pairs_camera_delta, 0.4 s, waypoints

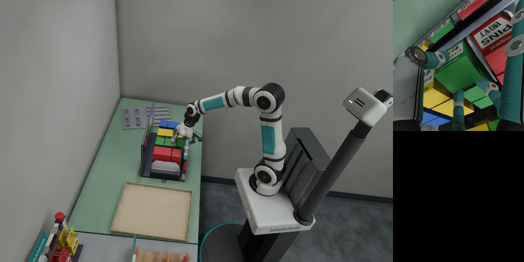R -88 68 1558, -32 71 63, -94 -28 -18, 55, tips 0 -36 147, 104 -34 137, 21 29 147, -21 28 147, -104 -33 137. Base. Camera 1228, 13 -75 -65

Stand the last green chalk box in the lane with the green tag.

position x=-3 y=-5 z=-3 rotation rx=+0.2 ry=-2.8 rz=+2.6 grip=+2 thumb thumb_x=+0 thumb_y=-1 thumb_z=+0 index index_x=+0 index_y=+0 index_z=+0 middle middle_x=+0 middle_y=+0 middle_z=+0 ring ring_x=+0 ring_y=+0 ring_z=+0 little little_x=+0 little_y=+0 little_z=+0
